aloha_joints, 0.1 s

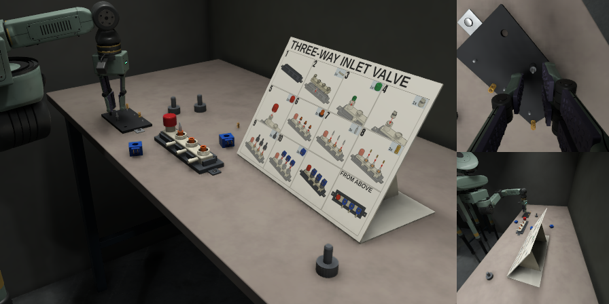R joints -101 100 79 114 76 96 116, 545 300 907, 0 0 -100, -76 65 0, 21. Torso joints 618. Base. Camera 84 -993 1391, 49 76 -44, 83 -55 -2
[-1.771, 1.743, 1.372, 1.984, 1.331, 1.676, 2.029, 0.17, 0.618, 0.000, 0.000, 0.000]

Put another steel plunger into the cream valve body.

[-1.772, 1.735, 1.384, 1.993, 1.343, 1.667, 2.025, 0.17, 0.618, 0.000, 0.000, 0.000]
